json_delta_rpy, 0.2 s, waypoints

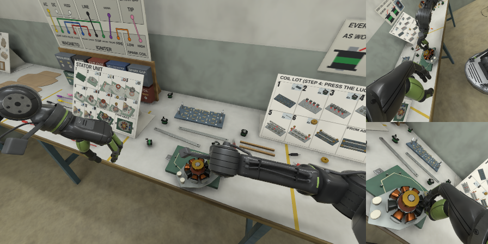R 455 -62 862, 2 1 -100, 99 -15 1, 0, tips 12 43 121, 22 53 123, 7 58 124, -10 42 57, -22 41 52. L 360 254 1005, -1 1 -100, -36 93 1, 24, tips 15 -27 124, 24 -66 125, 6 -66 126, -10 -41 66, -21 -39 60. Base. Head 6 41. Camera 106 12 1382, 75 7 -66, 10 -100 0

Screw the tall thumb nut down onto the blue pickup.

{"right": {"position": {"x": -0.4, "y": -3.4, "z": -2.7}, "rotation": {"roll": -0.5, "pitch": 0.6, "yaw": 16.0}, "grip": 0.30, "thumb": {"thumb_x": 3.0, "thumb_y": -20.0, "thumb_z": 3.0}, "index": {"index_x": 1.0, "index_y": 17.0, "index_z": 2.0}, "middle": {"middle_x": 0.0, "middle_y": 11.0, "middle_z": 1.0}, "ring": {"ring_x": 0.0, "ring_y": -2.0, "ring_z": 5.0}, "little": {"little_x": 0.0, "little_y": -1.0, "little_z": 5.0}}, "left": {"position": {"x": -0.5, "y": -0.8, "z": 0.3}, "rotation": {"roll": 0.1, "pitch": 0.1, "yaw": 0.0}, "thumb": {"thumb_x": -0.2, "thumb_y": 0.6, "thumb_z": 0.0}, "ring": {"ring_x": 0.0, "ring_y": -0.1, "ring_z": -0.9}, "little": {"little_x": 0.3, "little_y": 0.1, "little_z": 0.0}}, "base": {"forward": 0.1, "left": 0.2, "turn_left": 0.0}, "head": {"pan": 0.1, "tilt": 0.0}}
